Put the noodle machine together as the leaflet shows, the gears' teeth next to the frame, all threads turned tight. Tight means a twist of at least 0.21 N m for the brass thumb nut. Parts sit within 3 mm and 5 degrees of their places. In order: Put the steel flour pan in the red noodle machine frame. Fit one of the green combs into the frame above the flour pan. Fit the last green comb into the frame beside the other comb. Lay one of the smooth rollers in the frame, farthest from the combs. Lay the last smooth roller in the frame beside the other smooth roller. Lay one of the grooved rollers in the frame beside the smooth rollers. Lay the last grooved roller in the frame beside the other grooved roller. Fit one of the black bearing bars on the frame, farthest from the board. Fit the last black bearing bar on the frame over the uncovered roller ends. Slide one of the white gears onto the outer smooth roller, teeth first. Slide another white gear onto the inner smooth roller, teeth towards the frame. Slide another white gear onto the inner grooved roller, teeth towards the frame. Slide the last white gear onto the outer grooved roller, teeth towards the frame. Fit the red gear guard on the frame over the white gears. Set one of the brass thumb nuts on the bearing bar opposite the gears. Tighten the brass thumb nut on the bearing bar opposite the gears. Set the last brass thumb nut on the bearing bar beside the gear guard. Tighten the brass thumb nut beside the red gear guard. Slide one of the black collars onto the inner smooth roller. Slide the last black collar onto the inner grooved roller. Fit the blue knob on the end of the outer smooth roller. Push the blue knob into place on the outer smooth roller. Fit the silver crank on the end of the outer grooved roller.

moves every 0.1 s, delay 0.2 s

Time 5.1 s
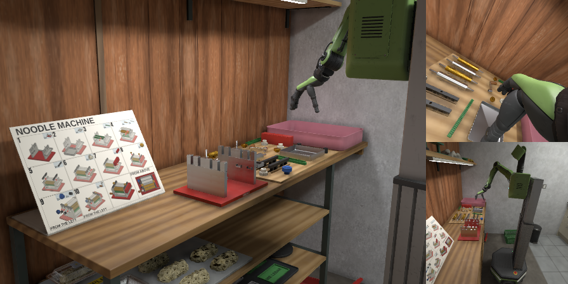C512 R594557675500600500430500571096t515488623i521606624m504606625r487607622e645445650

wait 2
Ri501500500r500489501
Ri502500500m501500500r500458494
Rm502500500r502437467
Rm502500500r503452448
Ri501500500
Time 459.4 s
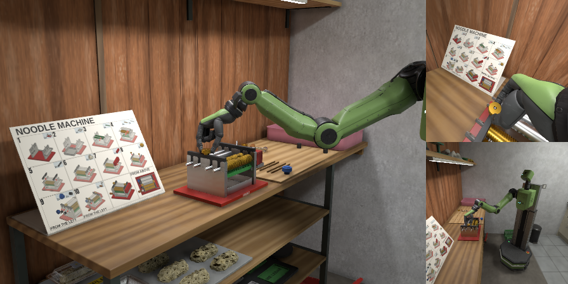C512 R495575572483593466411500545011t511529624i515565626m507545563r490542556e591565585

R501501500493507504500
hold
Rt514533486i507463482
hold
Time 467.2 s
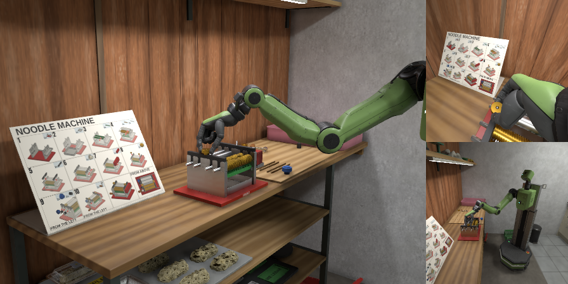C512 R495576571474587459416500554010t512531623i516567625m507545563r489543556e594569585

Rt510541478i509454474
hold
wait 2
R500500503496504502500
R501500503493507505500
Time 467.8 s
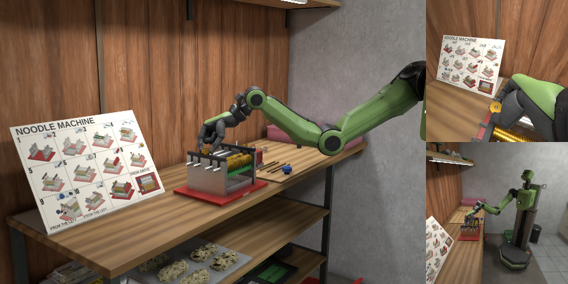C512 R496576571471586458417500556011t513530623i516567625m507545563r489543556e595571586

R502501504491508507500
R502501504490508508500
R502501504490508509500t511542478i509454474
R502501504490507509500
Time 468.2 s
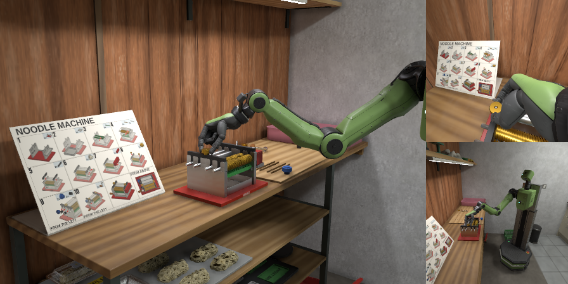C512 R496576571465582454421500561011t512530623i516567625m507545563r489543556e597574587

R501501504491506508500
R501501504493505507500
R501501504496503504500t513541478
hold
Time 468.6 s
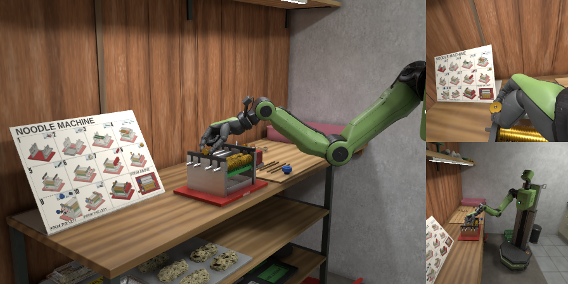C512 R496576571450568447428500569010t512531623i516567625m507545563r489543556e602580588

R500500503
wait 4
R499500505
hold
hold
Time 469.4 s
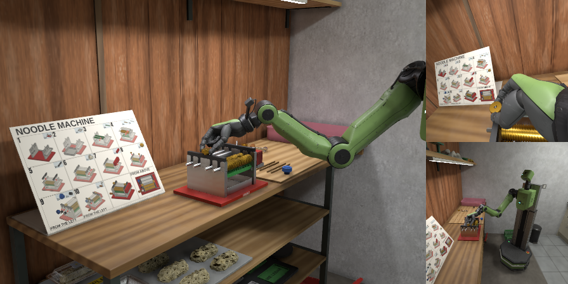C512 R496576571447565446429500570010t513531623i516567625m507545563r489543556e604582588

R500500500500500500500
Rt514541478i510454474
hold
hold
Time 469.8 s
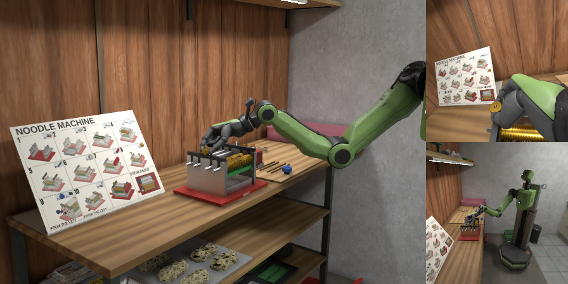C512 R496576571447565445429500570010t513532623i516568625m507545563r489543556e604582588

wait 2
R500500500500500500500
hold
R500500500
hold
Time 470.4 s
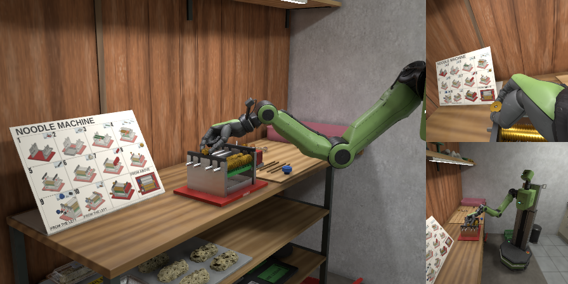C512 R496576571447565446428499569010t514532623i515569625m507545563r489543556e604582588

Rt509532485i508460481
Rt504513496i502483496
Rt500499500i500501500
Rt501498500i500502500
Rt501497500i500503500
Rt501496500i500503500
Rt500492501i500504500m500499505r500499504
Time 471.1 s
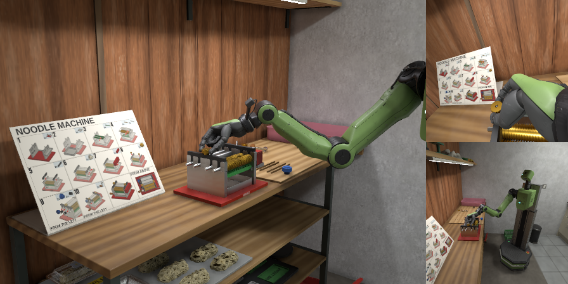C512 R496576571447565445428500570014t514530623i515572626m507545563r489543556e604582588

Ri500501500m500498507r500499505
R500499501i500498500m500498507r500499506
Rm500500506r501499505
Rr501499505
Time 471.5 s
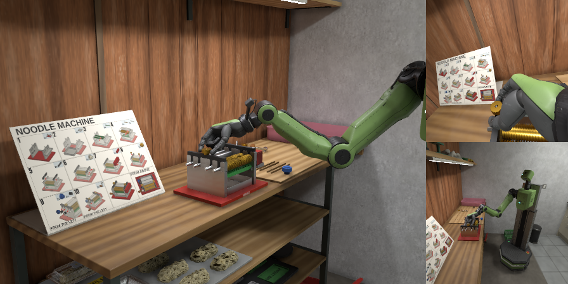C512 R496576571447565445428500570022t514522624i514575626m507543568r489542560e604582588

hold
Rm499500502
R500500499
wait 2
R501500498499500500500
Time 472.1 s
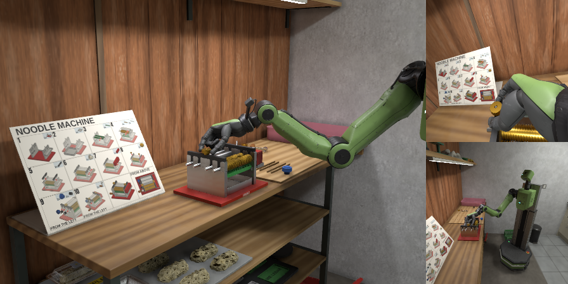C512 R496576571447565446428500570022t514521624i515573626m506543574r490541566e604582588

Ri500499500
R500501498
hold
hold
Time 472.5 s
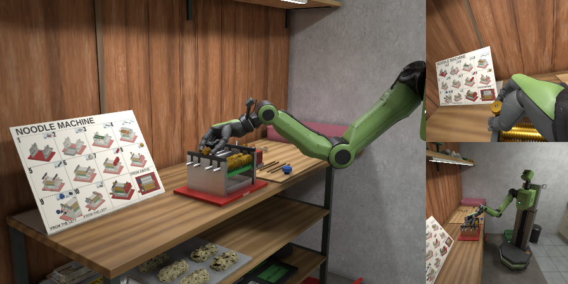C512 R496576571447564445429500570022t514521624i515573626m506543574r490541566e604582588

hold
R505493508501502500500
R510487515501503500500
R511482516501503500500
R510481511501502500500
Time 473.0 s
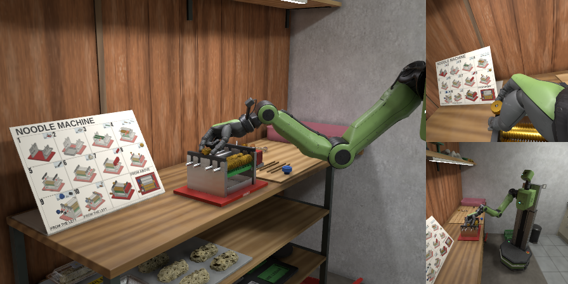C512 R497575571446564446429500570022t514521624i515573626m506543574r490541566e604582588

R506480506
R502483502
R500489500
R500496500500500500500
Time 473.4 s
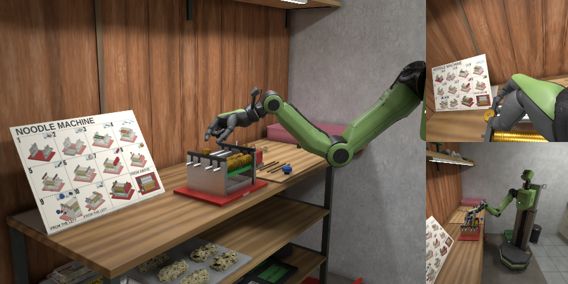C512 R501567577444565448431499573022t514521624i515573626m506543574r490541566e604581592

hold
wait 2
B500500499
B500500494
B500500483
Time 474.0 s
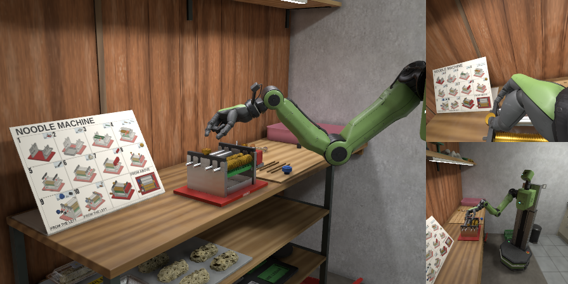C512 R500565577444565449432499573022t514521624i515573626m506543574r490541566e603580592

B500500470
R500500501 B500500458
R500500502 B500500448
B500500439
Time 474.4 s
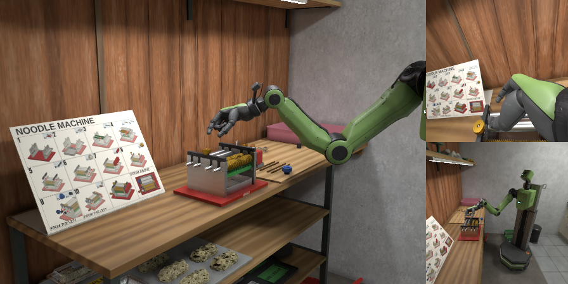C512 R502565585442565451435499576022t514521624i515573626m506543574r490541566e605580595

B500500432
R501499500500500500500 B500500426
B500500423
B500500420
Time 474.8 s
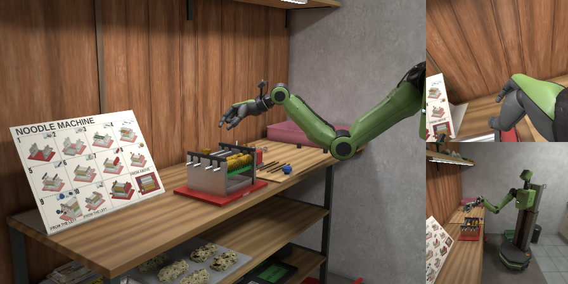C512 R513565622433565464451499587022t514521624i515573626m506543574r490541566e614580609

R501500500 B500500420
B500500422
B500500428
B500500433
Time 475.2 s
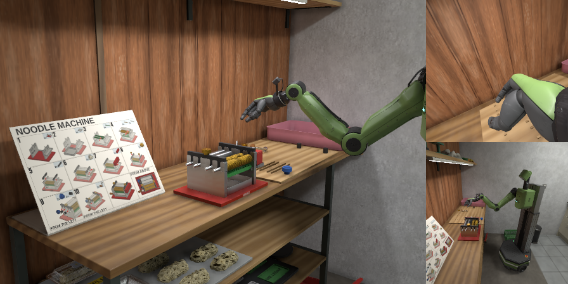C512 R532565656427565478470499596022t514521624i515573626m506543574r490541566e630580625

R499500500 B500500440
B500500450
B500500461
R499500499 B500500472
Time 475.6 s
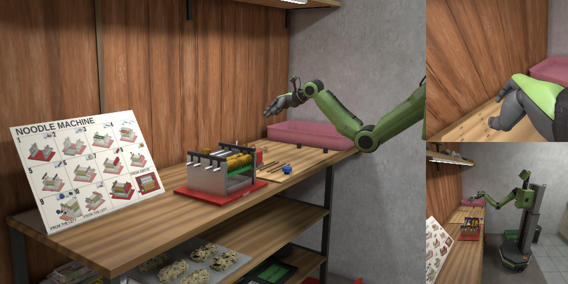C512 R559565688424565494492499600022t514521624i515573626m506543574r490541566e647580635

B500500484
R499500499 B503500495
B515500501
B531500502
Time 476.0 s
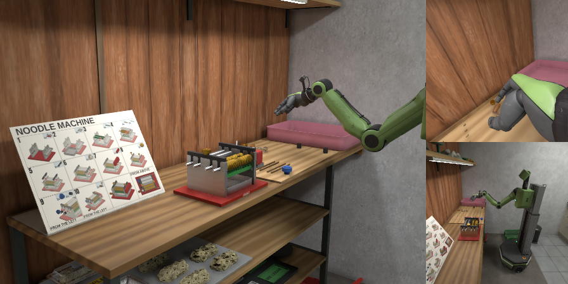C512 R570565696424565500499499600022t514521624i515573626m506543574r490541566e655580638

B542500501
B543500500
B535500500
B520500500
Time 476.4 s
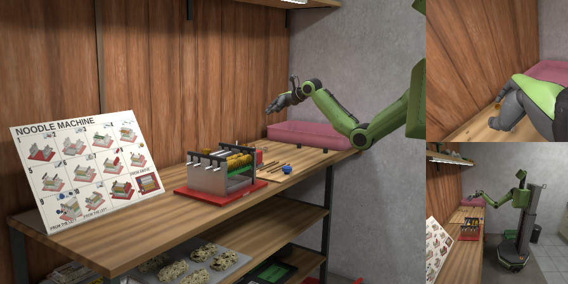C512 R560565702424565500499499600022t514521624i515573626m506543574r490541566e646580644

B505500504
B499500513
B498500526
R498500499 B500500538
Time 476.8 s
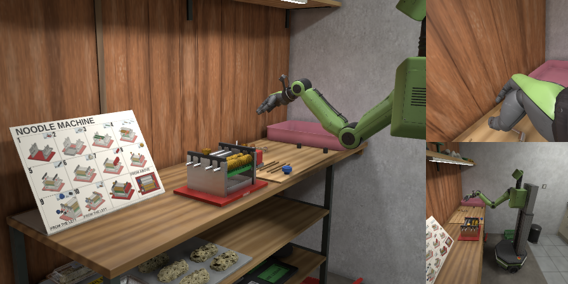C512 R551565707424565499498499600022t514521624i515573626m506543574r490541566e637580650

B500500550
R498500499500500500500 B500500559
B500500567
B500500572
